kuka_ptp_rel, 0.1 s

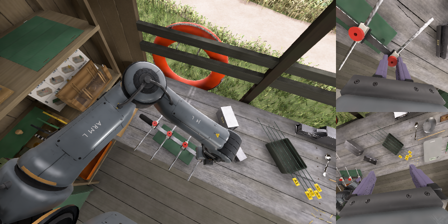R joints 137 12 130 63 68 62 26, 538 -525 488, 1 1 -100, -10 -99 -1, 94. L joints 95 -10 -117 91 -62 4 31, 362 -96 124, 0 0 -100, 33 -94 0, 25. Torso joints 586. Base. Camera 217 25 798, 40 18 -90, 40 -91 0

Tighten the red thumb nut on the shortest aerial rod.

L: PTP_REL {A1 1.56, A2 -0.81, A3 -1.74, A4 0.30, A5 2.34, A6 1.44, A7 -10.77}
L: GRIP(16.3)
